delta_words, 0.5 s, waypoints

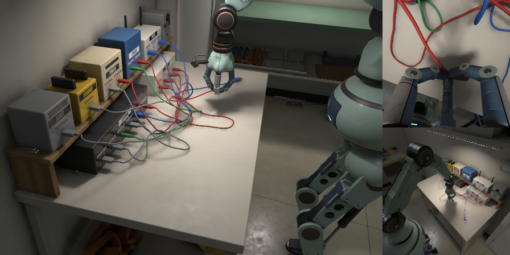R 111 505 1013, 0 100 0, 22 0 98, 0, tips 0 -2 134, 11 7 131, -4 6 134. Base. Camera 565, 2 54 84, 100 -4 0

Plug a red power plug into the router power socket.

R up 17 away 37 ccw 19 open 23t500521480i479487480m525482469
